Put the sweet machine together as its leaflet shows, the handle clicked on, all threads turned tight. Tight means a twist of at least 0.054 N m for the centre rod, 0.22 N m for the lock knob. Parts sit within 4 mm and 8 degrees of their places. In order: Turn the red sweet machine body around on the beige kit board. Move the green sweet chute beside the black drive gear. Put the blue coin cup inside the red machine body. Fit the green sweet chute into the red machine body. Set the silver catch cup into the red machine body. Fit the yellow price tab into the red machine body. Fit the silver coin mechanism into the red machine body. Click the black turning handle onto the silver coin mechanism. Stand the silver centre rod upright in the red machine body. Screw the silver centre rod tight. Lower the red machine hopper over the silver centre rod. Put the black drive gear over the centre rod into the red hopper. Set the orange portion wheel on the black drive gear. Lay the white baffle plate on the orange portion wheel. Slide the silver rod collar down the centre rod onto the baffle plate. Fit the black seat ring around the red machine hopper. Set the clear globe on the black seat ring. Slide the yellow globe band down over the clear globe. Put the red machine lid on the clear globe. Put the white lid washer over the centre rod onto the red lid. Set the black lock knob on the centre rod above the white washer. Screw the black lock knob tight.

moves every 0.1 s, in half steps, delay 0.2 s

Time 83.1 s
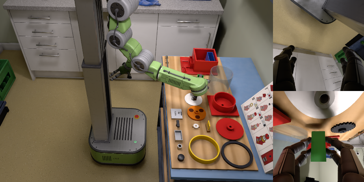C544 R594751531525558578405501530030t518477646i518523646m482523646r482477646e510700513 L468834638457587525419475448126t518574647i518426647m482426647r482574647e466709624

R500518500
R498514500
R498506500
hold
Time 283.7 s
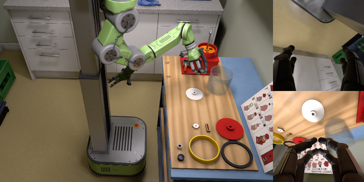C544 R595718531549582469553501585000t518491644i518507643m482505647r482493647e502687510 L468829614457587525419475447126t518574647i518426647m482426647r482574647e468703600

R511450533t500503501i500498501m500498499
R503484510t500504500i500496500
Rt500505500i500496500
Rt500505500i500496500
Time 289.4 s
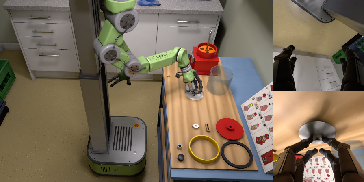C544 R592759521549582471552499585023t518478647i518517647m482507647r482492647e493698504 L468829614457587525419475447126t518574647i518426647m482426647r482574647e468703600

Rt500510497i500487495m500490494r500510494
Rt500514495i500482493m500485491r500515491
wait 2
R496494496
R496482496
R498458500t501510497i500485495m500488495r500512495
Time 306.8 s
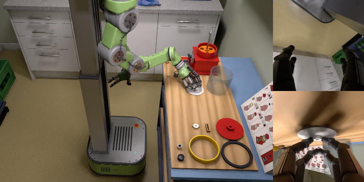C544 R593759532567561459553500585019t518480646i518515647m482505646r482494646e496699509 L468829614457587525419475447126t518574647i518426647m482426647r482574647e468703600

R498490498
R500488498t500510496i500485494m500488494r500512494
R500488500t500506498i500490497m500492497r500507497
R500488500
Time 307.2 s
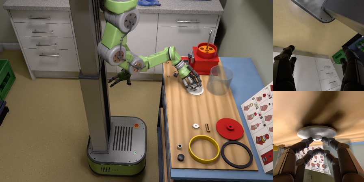C544 R593757532567562459552500585019t518479646i518515646m482505646r482494646e495699508 L468829614457587525419475447126t518574647i518426647m482426647r482574647e468703600

R498488500t500507498
R498490498
R500490500
R500490500
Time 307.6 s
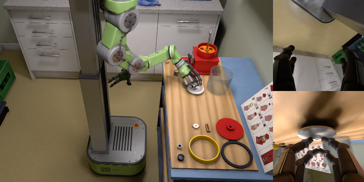C544 R593755532567562459552500585020t518479647i518515647m482505646r482494646e495699508 L468829614457587525419475447126t518574647i518426647m482426647r482574647e468703600

R500490500
R500490498
R500488498
R498490498
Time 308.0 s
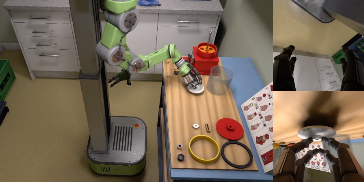C544 R593753532567562459552500585020t518479647i518515647m482505646r482494646e495698508 L468829614457587525419475447126t518574647i518426647m482426647r482574647e468703600

R498492500
hold
R500496500
hold
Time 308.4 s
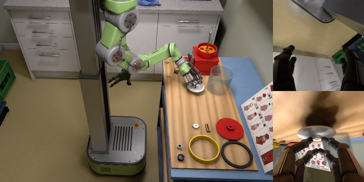C544 R593752532567562459552500585020t518479647i518515647m482505646r482494646e495698508 L468829614457587525419475447126t518574647i518426647m482426647r482574647e468703600

hold
R500494498
R500486498
R498478500
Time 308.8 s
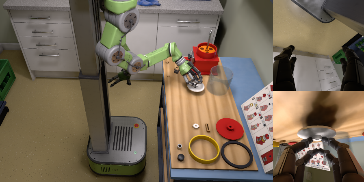C544 R593751532567562459552500585020t518479647i518515647m482505646r482494646e495698508 L468829614457587525419475447126t518574647i518426647m482426647r482574647e468703600

R498474500
R500468500
R500464498
R500458498
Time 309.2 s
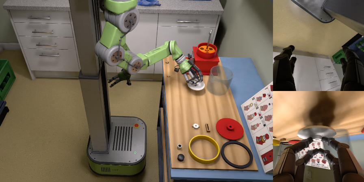C544 R593746532567562459552500585020t518479647i518515647m482505646r482494646e494697507 L468829614457587525419475447126t518574647i518426647m482426647r482574647e468703600

R500456500
R500450500
R500446504
R503444510
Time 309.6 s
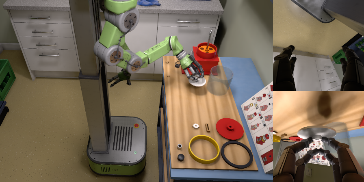C544 R593738532567562459552500585020t518479647i518515647m482505646r482494646e494695507 L468829614457587525419475447126t518574647i518426647m482426647r482574647e468703600

R505446516
R510446521
R510448527
R513448531
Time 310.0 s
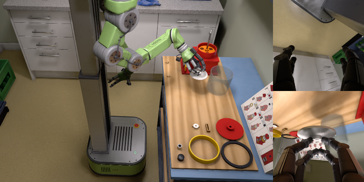C544 R594725535567562459552500585020t518479647i518515647m482505646r482494646e496692509 L468829614457587525419475447126t518574647i518426647m482426647r482574647e468703600

R513450531
R513450531
R511450531
R511450533
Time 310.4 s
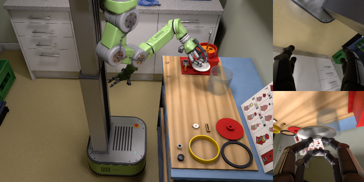C544 R596716541567562459552500585020t518479647i518515647m482505646r482494646e501689515 L468829614457587525419475447126t518574647i518426647m482426647r482574647e468703600

R511450533
R513450531
R513450533
R513452533500500498500
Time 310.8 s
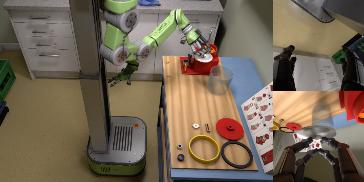C544 R599704549567562458553500585020t518479647i518515647m482505646r482494646e506684521 L468829614457587525419475447126t518574647i518426647m482426647r482574647e468703600

R511452533
R511454535
R513454537
R514456539
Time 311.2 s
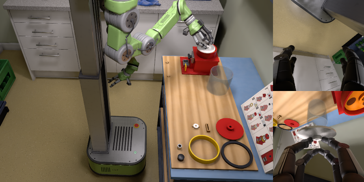C544 R602695556567561458553500585020t518479647i518515647m482505646r482494646e511679528 L468829614457587525419475447126t518574647i518426647m482426647r482574647e468703600

R514458539
R516462541
R518464543
R516470547502502498500
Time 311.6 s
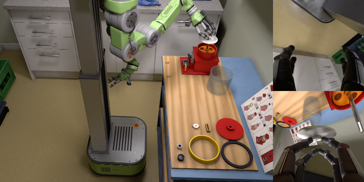C544 R605686564567561458553500585020t518479647i518515647m482505646r482494646e516672536 L468829614457587525419475447126t518574647i518426647m482426647r482574647e468703600

R516476549
R516484549
R518490547t500510497i500488496m500490495r500510496
R516496545t500511496i500486495m500488494r500512494
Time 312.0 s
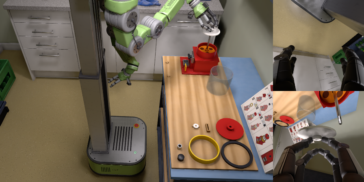C544 R609681575567561457554500584020t518479647i518515647m482505646r482494646e522665545 L468829614457587525419475447126t518574647i518426647m482426647r482574647e468703600

R514502541t500512496i500484494m500486493r500514493
R511508537t500510497i500486495m500488495r500512495
R511508529t500509497i500488496m500490496r500509496
R505508516t500507498i500490497m500492497r500507497
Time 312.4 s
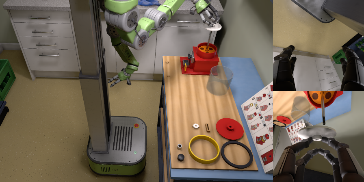C544 R613681585567561457554500584020t518479647i518515647m482505646r482494646e525659552 L468829614457587525419475447126t518574647i518426647m482426647r482574647e468703600

R500510504
R498510498
R498506496
R498504496
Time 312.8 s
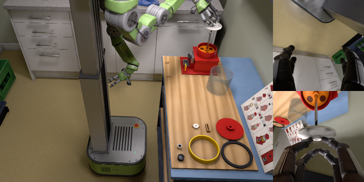C544 R614683588567561458554499584020t518479647i518515647m482505646r482493646e526658554 L468829614457587525419475447126t518574647i518426647m482426647r482574647e468703600

R498504498
hold
R496502498
hold
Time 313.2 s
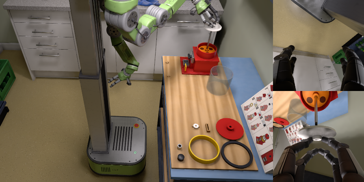C544 R614684588567561458554499584020t518479647i518515647m482505646r482493646e526659553 L468829614457587525419475447126t518574647i518426647m482426647r482574647e468703600

R498500496
hold
hold
hold
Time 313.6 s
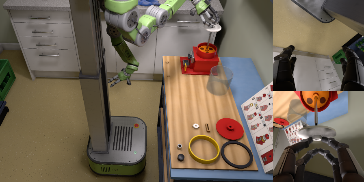C544 R614685588567561458554499584020t518479647i518515647m482505646r482493646e526659553 L468829614457587525419475447126t518574647i518426647m482426647r482574647e468703600

hold
hold
R496496496
hold
R496498496
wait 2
R500506496
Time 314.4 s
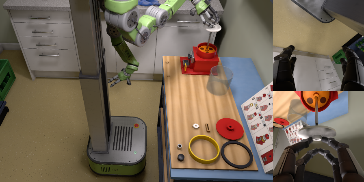C544 R614685588567561458554499584020t518479647i518515647m482505646r482493646e526659553 L468829614457587525419475447126t518574647i518426647m482426647r482574647e468703600

R499516494
R499520494
R498516496
R498510496
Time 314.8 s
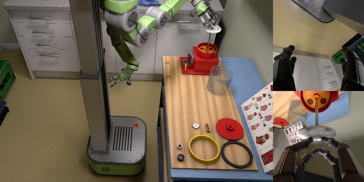C544 R614687587567561458554499584020t518479647i518515647m482505646r482493646e526660553 L468829614457587525419475447126t518574647i518426647m482426647r482574647e468703600

hold
hold
hold
hold
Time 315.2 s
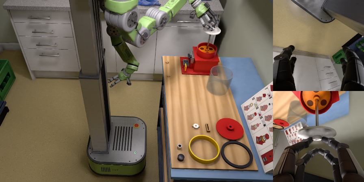C544 R614689587567561458554499584020t518479647i518515647m482505646r482493646e526661552 L468829614457587525419475447126t518574647i518426647m482426647r482574647e468703600

R498524498
R498552498
R498572496
R498574498
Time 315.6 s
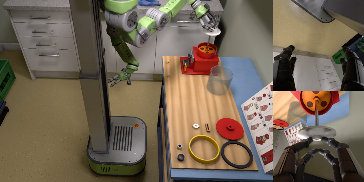C544 R614694587567561458554499584020t518479647i518515647m482505646r482493646e525663552 L468829614457587525419475447126t518574647i518426647m482426647r482574647e468703600

R498578496t500508497i500489496m500491496r500509496
R498578496t500510497i500487495m500489495r500511495
R500574496t500508497i500489496m500491496r500509496
R500568496t500509497i500487495m500489495r500511495
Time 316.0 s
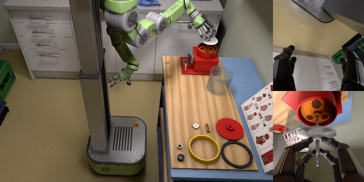C544 R614711587567561458554499584020t518479647i518515647m482505646r482493646e525668552 L468829614457587525419475447126t518574647i518426647m482426647r482574647e468703600

R498550496t500511497i500485494m500487494r500513494
R498532496t500512496i500483493m500485492r500515493
R500514496t500513495i500480492m500484491r500517492
Rt500509497i500486495m500490495r500511495
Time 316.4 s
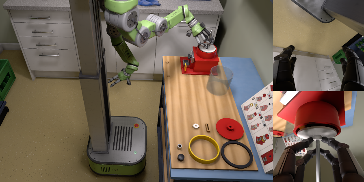C544 R614722587567561458554499584019t518480647i518515647m482505646r482494646e526671553 L468829614457587525419475447126t518574647i518426647m482426647r482574647e468703600

Rt500510496i500484494m500488494r500513494
Rt500511496i500482493m500486493r500514493
Rt500513495i500480491m500484491r500516491
Rt500514494i500478490m500482490r500518490
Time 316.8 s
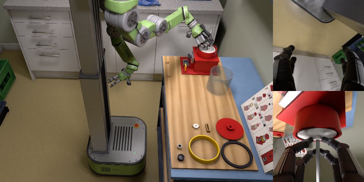C544 R614723587567561458554499584019t518480646i518515647m482505646r482494646e526671553 L468829614457587525419475447126t518574647i518426647m482426647r482574647e468703600

hold
Rt500514495i500479491r500518491
Rt500511496i500484493m500486493r500514493
Rt500504499i500494498m500495498r500505498
Rt500499500i500501500m500501500r500499500
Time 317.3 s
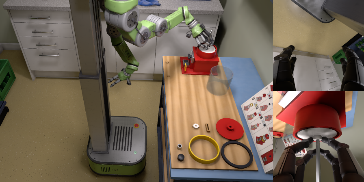C544 R614723587567561458554499584019t518480646i518515647m482505646r482494646e526671553 L468829614457587525419475447126t518574647i518426647m482426647r482574647e468703600

Rt500499500i500501500m500501500r500499500
Rt500498500i500501500m500502500r500498500
Rt500498500i500502500m500502500r500498500
Rt500494500i500506500m500507500r500493500
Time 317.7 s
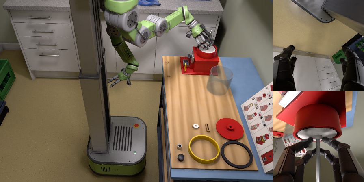C544 R614722587567561458554499584024t518478646i518518647m482507646r482491646e526671552 L468829614457587525419475447126t518574647i518426647m482426647r482574647e468703600

Rt500490500i500510499m500517500r500483500
Rt500493500i500508499m500518500r500484500
Rt500498500r500488500
Rt500502500i500502500r500494500
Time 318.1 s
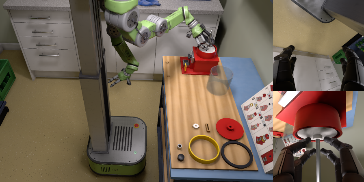C544 R614722587567561458554499584040t518470647i518525647m482519646r482479646e526671553 L468829614457587525419475447126t518574647i518426647m482426647r482574647e468703600

R498500498t500504500m500503500
hold
hold
R498496498
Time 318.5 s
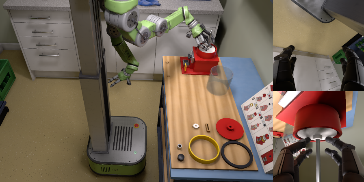C544 R614723587567561458554499584038t518473647i518527646m482526646r482473646e526671553 L468829614457587525419475447126t518574647i518426647m482426647r482574647e468703600

R492490503
R483482508
R465470517
R452458526
R454438526
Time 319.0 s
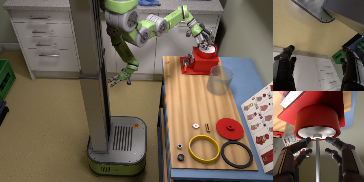C544 R612720588567561458554499584038t518473647i518527646m482526646r482473646e524671553 L468829614457587525419475447126t518574647i518426647m482426647r482574647e468703600

R464418519t500502500i500498500m500498500r500502500
R481404510t500503499i500495499m500495499r500504499
R492396501t500511497i500484496m500485496r500515496
R500392498t500502500i500497500m500498500r500502500
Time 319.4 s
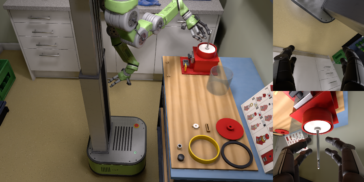C544 R603704594568561458553499585035t518475646i518526646m482525646r482475646e520667554 L468829614457587525419475447126t518574647i518426647m482426647r482574647e468703600

R500394498t500508498i500489497m500489497r500511497
R500406498t500495502i500507502m500507502r500493502
R498428498m500506502r500494502
R498458496
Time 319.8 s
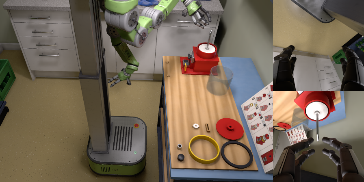C544 R603684594567561458553499585019t518481645i518516644m482517644r482483644e521658556 L468829614457587525419475447126t518574647i518426647m482426647r482574647e468703600

R498484496
hold
hold
hold
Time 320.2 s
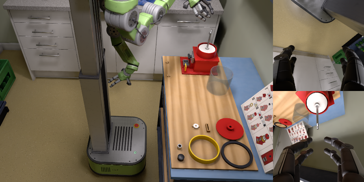C544 R603677594567561458554499584032t518476647i518524646m482524647r482476647e521656556 L468829614457587525419475447126t518574647i518426647m482426647r482574647e468703600

hold
B500496500
B500484500
B501470500
B501465500
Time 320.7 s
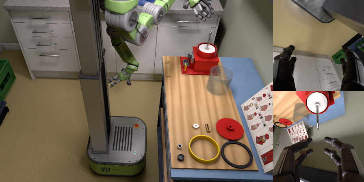C544 R603677592567560457554500584032t518476647i518524646m482524647r482476647e521656554 L468830611457587524419475447126t518574647i518426647m482426647r482574647e468703598

B500473499
hold
hold
hold
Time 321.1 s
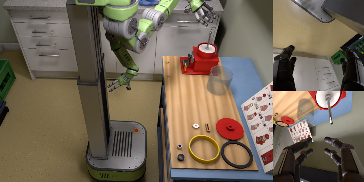C544 R603676576567561458554498584032t518476647i518524646m482524647r482476647e521656542 L468828599457586526419476447126t518574647i518426647m482426647r482574647e467703587

hold
hold
hold
hold
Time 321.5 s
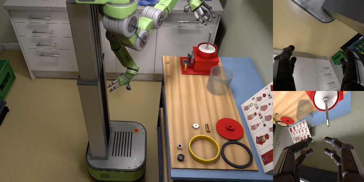C544 R603677583567560457554500584032t518476647i518524646m482524647r482476647e521656544 L468830602457587524419475448126t518574647i518426647m482426647r482574647e467703587

hold
hold
hold
R497514472502504500500
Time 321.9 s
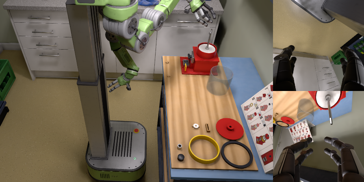C544 R603677580567561458554499584032t518476647i518524646m482524647r482476647e521656543 L468829600457587525419475447126t518574647i518426647m482426647r482574647e468703587

R498528430506506501500
R499536400508508501500
R498536388510510501500
R498542386510512503500
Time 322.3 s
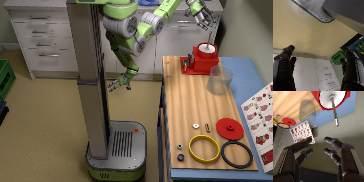C544 R603683566565563458557496582032t518476647i518524646m482524647r482476647e519664534 L468829601457587525419475447126t518574647i518426647m482426647r482574647e467703587

R498542390510512503500
R496542394508512503500
R496542394508512501500
R496542394508512501500
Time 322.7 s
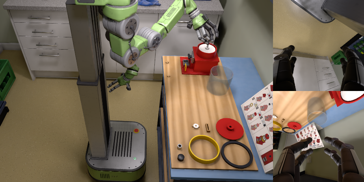C544 R603692543560568458563491577032t518476647i518524646m482524647r482476647e515674519 L468829601457587525419475447126t518574647i518426647m482426647r482574647e467703587

R496542392508512501500
R494540390508512503500
R490542390508512503500
R484542393506512501500
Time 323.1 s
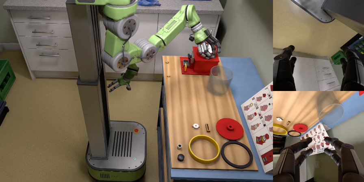C544 R602701520556572458570487571032t518476647i518524646m482524647r482476647e509681505 L468829601457587525419475447126t518574647i518426647m482426647r482574647e467703587

R478542396508514501500
R477538406512520503500
R476536416519530506500
R475532424523540508500
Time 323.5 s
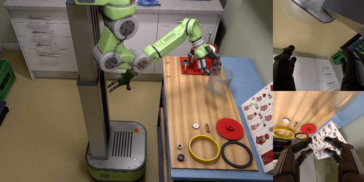C544 R599709501551575458576483562032t518476647i518524646m482524647r482476647e501685495 L468829601457587525419475447126t518574647i518426647m482426647r482574647e468703587

R475530428527548508500
R474528432525552508500
R472530432523554510500
R470528432521554510500e519494488
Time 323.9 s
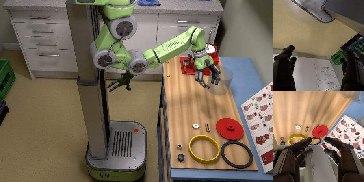C544 R592717484530586459594480526032t518476647i518524646m482524647r482476647e501684491 L468829601457587525419475447126t518574647i518426647m482426647r482574647e467703587

R466528433519554510500e519500486
R464528435515554511500e519496486
R464528435513556511500
R462530435509556513500
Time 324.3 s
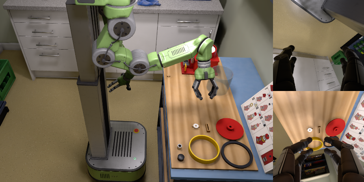C544 R586722472510592463598485490032t518476647i518524646m482524647r482476647e505683488 L468829601457587525419475447126t518574647i518426647m482426647r482574647e467703587

R460530435507556513500
R462528437503556514500
R462528437501556514500
R462528435497556514500
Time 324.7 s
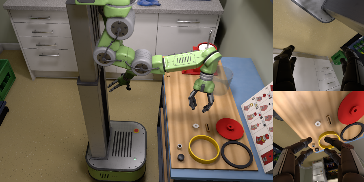C544 R577729458487594469587496450032t518476647i518524646m482524647r482476647e509679484 L468829601457587525419475447126t518574647i518426647m482426647r482574647e468703587

R462530435495556516500
R462530437493556517500
R462530435489554517500
R460530435488552519500
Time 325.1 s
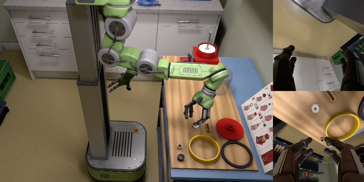C544 R569735445465591477559503419032t518476647i518524646m482524647r482476647e517675478 L468829601457587525419475447126t518574647i518426647m482426647r482574647e468703587

R462530439486550519500e541498460
R465532449487538515500e525518466 Le498502500
R470532461493522509500
R480522478496508502500
